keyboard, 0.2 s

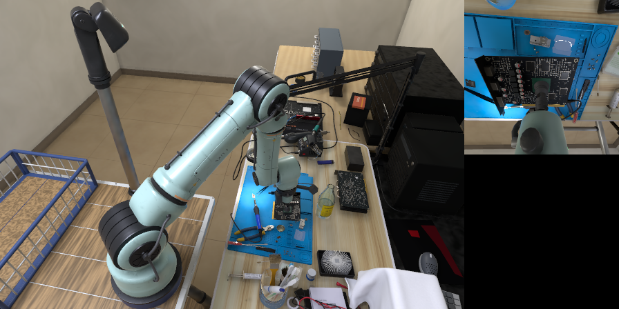R 197 883 703, 12 99 -4, 9 -5 -99, 0. Camera 971, 0 66 75, 100 1 0

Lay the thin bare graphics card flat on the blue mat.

> a19 f21 w27 i2 e1 j4
